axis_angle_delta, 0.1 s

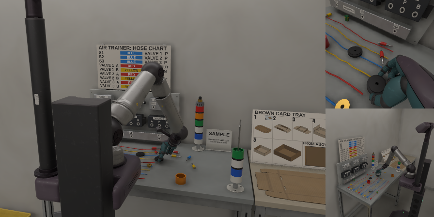R 578 -78 25, -9 42 -90, 98 21 0, 29, tips 15 15 124, 15 74 125, 7 44 68, -9 40 60, -21 40 54. Base. Camera -801 -381 641, 95 20 -24, 21 -98 1

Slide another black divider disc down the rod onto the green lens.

position: -1.0 -2.1 5.1; rotation: 0.00 0.06 -1.00 1.0; gripper: 1.4; thumb: 0.0 0.6 -0.1; index: 0.1 -0.6 -0.1; middle: 0.0 0.0 -0.2; ring: 0.0 0.0 -0.1; little: 0.0 0.1 -0.1
base: 0.0 0.0 0.0
